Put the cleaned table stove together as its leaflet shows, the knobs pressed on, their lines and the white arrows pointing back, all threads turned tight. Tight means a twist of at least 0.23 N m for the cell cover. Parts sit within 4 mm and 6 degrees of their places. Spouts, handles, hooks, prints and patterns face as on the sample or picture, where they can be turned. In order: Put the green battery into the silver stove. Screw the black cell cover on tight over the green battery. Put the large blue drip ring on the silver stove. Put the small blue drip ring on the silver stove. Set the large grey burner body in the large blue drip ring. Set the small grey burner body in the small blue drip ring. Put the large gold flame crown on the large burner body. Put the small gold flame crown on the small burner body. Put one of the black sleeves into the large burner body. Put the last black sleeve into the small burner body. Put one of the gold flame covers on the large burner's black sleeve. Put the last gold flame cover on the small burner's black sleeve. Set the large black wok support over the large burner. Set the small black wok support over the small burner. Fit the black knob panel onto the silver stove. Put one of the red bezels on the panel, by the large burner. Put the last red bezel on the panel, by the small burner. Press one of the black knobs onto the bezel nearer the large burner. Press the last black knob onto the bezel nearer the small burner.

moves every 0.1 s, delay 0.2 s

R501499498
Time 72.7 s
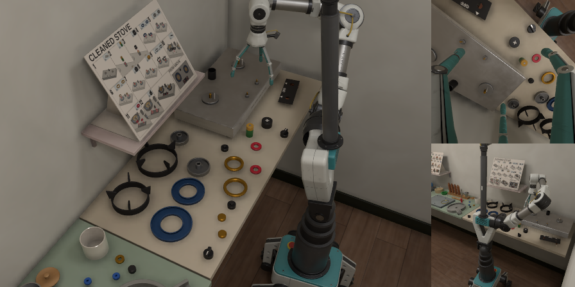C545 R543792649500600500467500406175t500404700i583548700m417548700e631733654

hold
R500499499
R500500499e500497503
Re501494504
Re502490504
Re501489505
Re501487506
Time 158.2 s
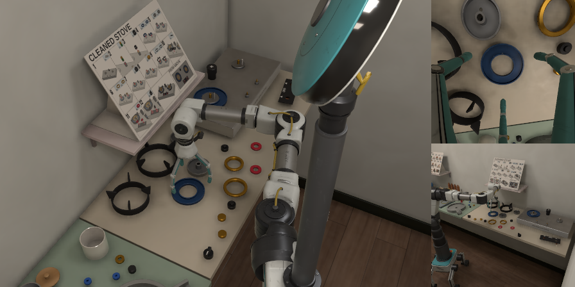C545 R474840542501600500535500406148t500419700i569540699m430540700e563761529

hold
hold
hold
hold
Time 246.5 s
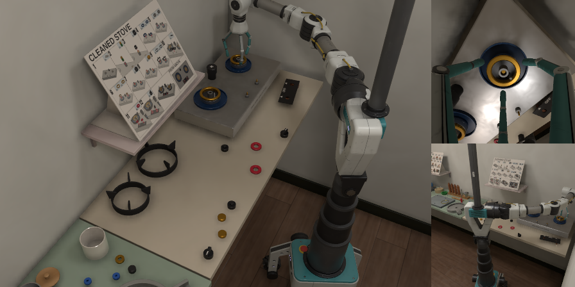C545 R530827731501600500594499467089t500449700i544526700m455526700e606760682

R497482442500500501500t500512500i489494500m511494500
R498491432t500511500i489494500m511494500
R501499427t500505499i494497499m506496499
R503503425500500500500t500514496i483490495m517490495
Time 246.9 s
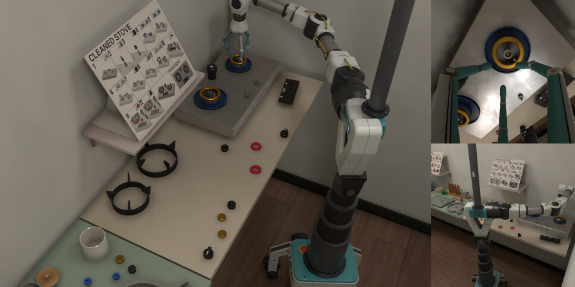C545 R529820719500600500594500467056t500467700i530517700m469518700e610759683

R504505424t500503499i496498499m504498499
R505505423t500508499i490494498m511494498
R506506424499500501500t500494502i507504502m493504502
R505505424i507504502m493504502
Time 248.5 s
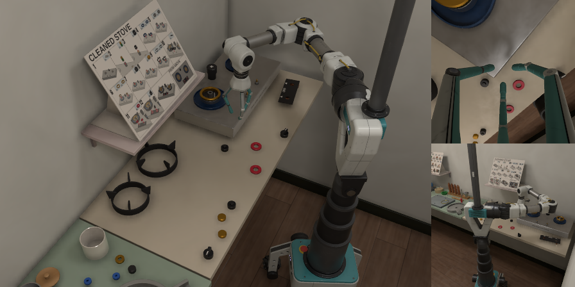C545 R525828623498600501594503467044t500472699i525514699m475514699e596762680

R470525450500500501500
R476538463
R486541478
R494537490
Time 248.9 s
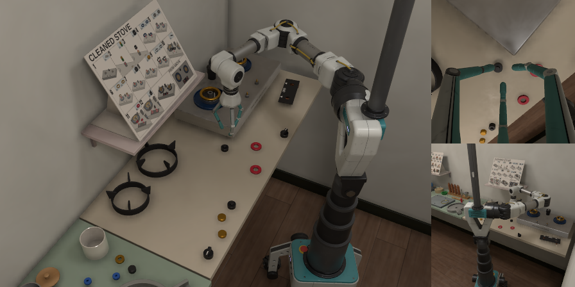C545 R514833604498600502594503467044t500472699i525514699m475514699e575759671

R499523496
hold
R501503499
hold
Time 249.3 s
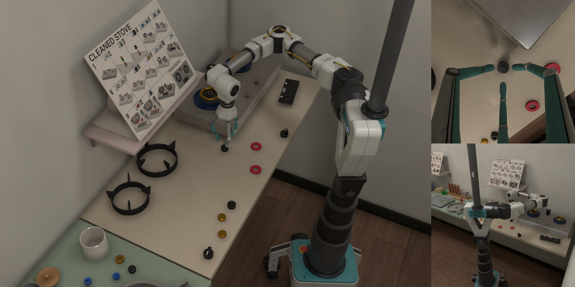C545 R511845600497600502594503467044t500472699i525514699m475514699e569763668

hold
hold
R500508500
R500517500
R501524500
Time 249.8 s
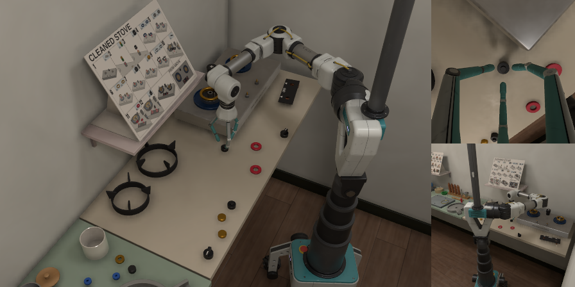C545 R511845600497600501594503467044t500472699i525514699m475514699e569764668

R501523499
R501516499501499501500
hold
hold
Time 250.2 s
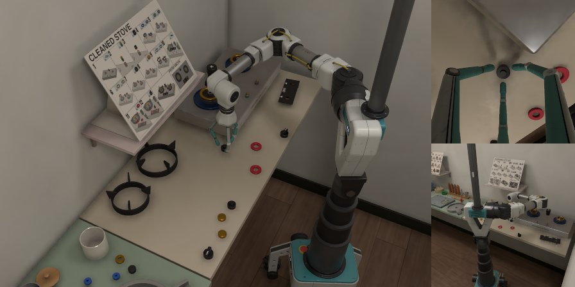C545 R511853601497600502594503467044t500472699i525514699m475514699e569767667

R501499499500500500500
R501499499
hold
Rt500505500i496498500m504498500
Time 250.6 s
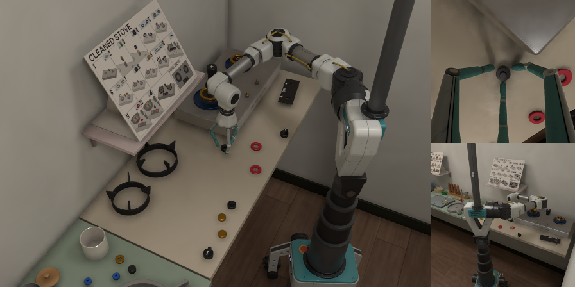C545 R511854601497600502594504467044t500472699i525514699m475514699e569767667

hold
Rt500505500i496498500m504498500
Rt500505500i496498500m504497500
Rt500505500i496498500m504497500
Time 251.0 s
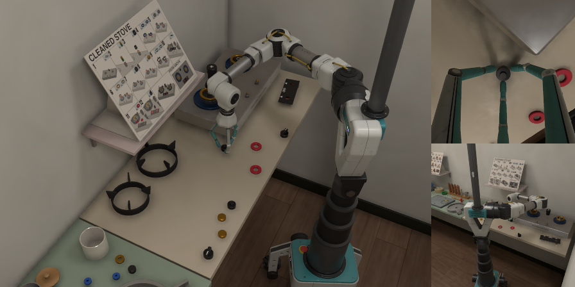C545 R511854601497600502594504467036t500477699i521513699m479512699e569767667

Rt500505500i496497500m504497500
Rt500502499i497498499m504498499
Rt500505498i493495497m508495497
R501494499
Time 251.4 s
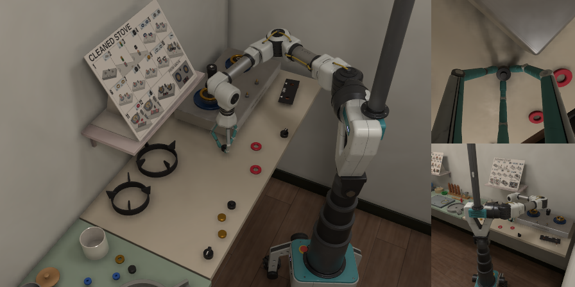C545 R511854601497600502594504467030t500480700i519511700m481511700e569767667

R501486499i494497498e502492502
R501472499m506496498
R501457499
R504446502
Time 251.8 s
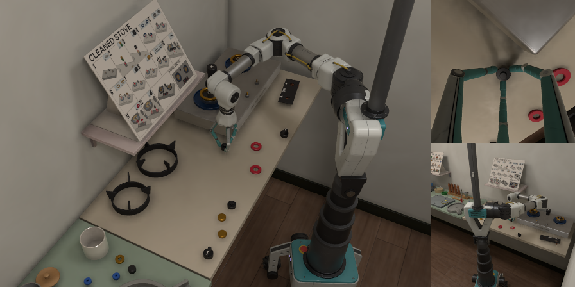C545 R511852601497600502594504467029t500480699i518511699m482511699e569767667

R508440508
R515446520
R521457535
R522469549
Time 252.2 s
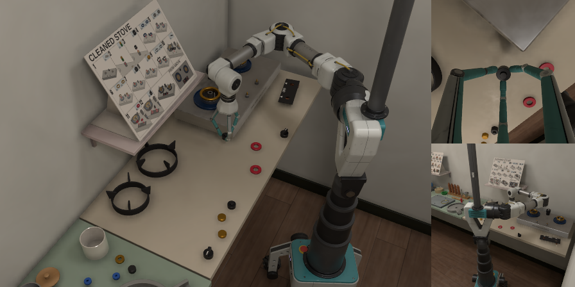C545 R512835603496600502594504467029t500480699i518511699m482511699e571761669

R516477559
R505483563e544497518
R491485563
R479486561
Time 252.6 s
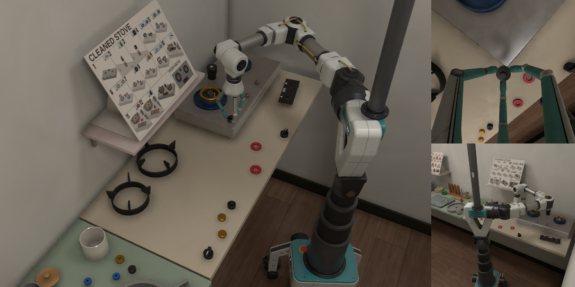C545 R518825619496600502594504467029t500480699i518511699m482511699e584758676

R470486558
R465486556
R463486555
R464489554501501501500
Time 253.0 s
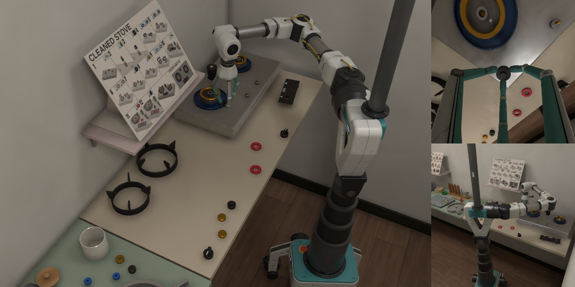C545 R511821639497600501594503467029t500480699i518511699m482511699e591757679

R468495555
R475502547
R485511534
R493513520
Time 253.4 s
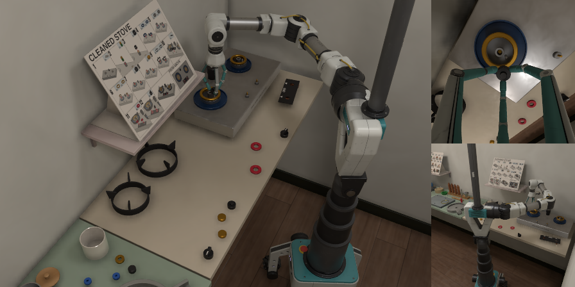C545 R499818657497600501594503467029t500480699i518511699m482511699e587757677

Ri495496499
R500503502
hold
hold
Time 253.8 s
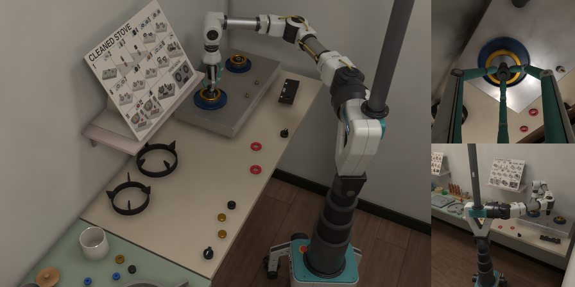C545 R496822664497600502594504466029t500480699i518511699m482511699e586758677

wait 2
R500501499
R500503499
R500505499
R501506499
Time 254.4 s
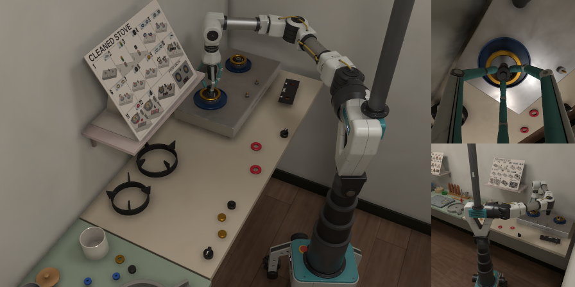C545 R495823664496600502594504466029t500480699i519511699m482511699e586758677

R501508498
R501510498
R501511499e499502500
R501510499e499500500
